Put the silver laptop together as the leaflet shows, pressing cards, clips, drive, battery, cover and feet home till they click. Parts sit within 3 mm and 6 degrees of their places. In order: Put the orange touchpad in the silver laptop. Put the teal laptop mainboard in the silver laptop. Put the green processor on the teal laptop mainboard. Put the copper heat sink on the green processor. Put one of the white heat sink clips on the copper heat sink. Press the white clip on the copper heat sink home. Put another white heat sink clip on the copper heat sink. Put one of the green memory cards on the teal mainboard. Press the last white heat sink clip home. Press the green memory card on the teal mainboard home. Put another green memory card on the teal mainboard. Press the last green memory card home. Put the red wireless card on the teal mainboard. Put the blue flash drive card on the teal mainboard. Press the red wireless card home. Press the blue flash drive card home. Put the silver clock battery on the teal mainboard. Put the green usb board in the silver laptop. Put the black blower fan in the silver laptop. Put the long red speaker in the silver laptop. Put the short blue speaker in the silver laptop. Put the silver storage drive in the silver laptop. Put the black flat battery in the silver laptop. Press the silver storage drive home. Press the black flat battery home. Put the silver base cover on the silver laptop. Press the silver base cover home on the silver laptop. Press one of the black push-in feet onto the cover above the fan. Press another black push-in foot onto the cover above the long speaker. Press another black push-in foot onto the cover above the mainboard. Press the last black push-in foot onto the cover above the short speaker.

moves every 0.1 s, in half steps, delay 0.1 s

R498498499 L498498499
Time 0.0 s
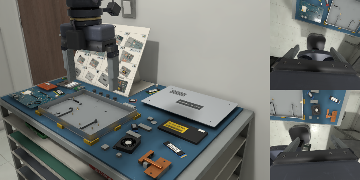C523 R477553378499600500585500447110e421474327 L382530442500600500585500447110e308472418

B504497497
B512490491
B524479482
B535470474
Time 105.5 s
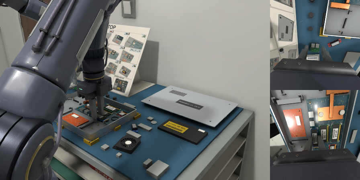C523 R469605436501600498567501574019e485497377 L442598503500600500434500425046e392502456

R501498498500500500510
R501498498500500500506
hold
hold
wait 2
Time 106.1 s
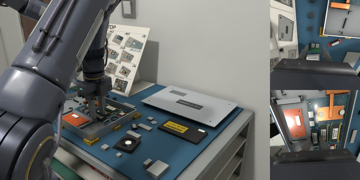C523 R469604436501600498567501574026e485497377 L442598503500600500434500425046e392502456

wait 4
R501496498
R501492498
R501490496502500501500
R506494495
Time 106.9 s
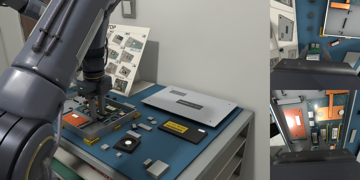C523 R469604436501600498567501574025e485496377 L442598503500600500434500425046e392502456

R506496495502500501500
hold
R501498498
hold
R501498498500500500475
hold
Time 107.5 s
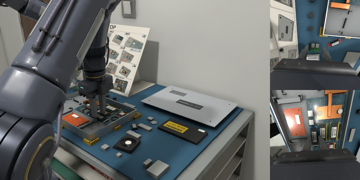C523 R470603436500600499567500574025e486496376 L442598503500600500434500425046e392502456

hold
hold
hold
hold
R499502497
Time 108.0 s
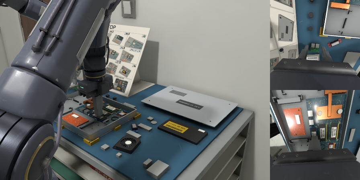C523 R470603436500600499567501574000e486496376 L442598503500600500434500425046e392502456

R499508497
R501510496
R501506496
hold
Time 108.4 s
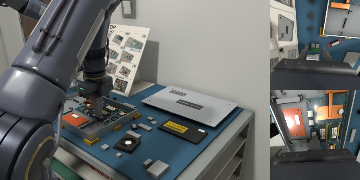C523 R470604436500600499567500574000e486496377 L442598503500600500434500425046e392502456

hold
R501508498
R501516498
R501522496
R501528496
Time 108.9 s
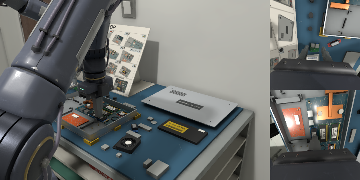C523 R470604436500600500567500574000e486497377 L442598503500600500434500425046e392502456

hold
R501524496
R501514496
R501502496
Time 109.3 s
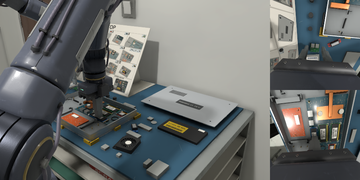C523 R470605436500600500567500574000e486497377 L442598503500600500434500425046e392502456

R501500496
hold
hold
hold
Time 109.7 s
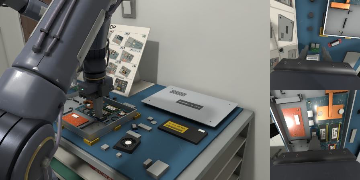C523 R470605436500600499567501574000e486497377 L442598504500600500434500425046e392502456

R501484496
R503466497
R516448497502508501500
R538444493502518501500
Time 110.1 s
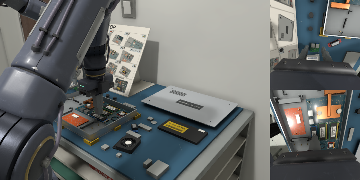C523 R471600436500600499567501574000e486495375 L442598503500600500434500425046e392502456

R575460488500536500500
R603484486500550500534
R622498484500558500500
R631504482500562500500
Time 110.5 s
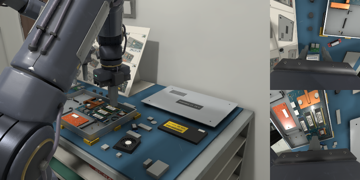C523 R487594434500600500585500552000e490492369 L442598503500600500434500425046e392502456

R627512483500560500500
R619522483500558500500
R586522487500542500500
R555516492501526498500
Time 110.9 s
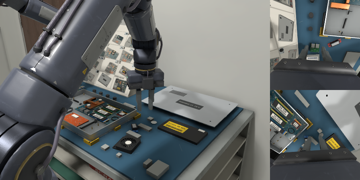C523 R512597430499600499599501514033e497495366 L442598503500600500434500425046e392502456

R523508495
hold
R501498498500500500500
hold
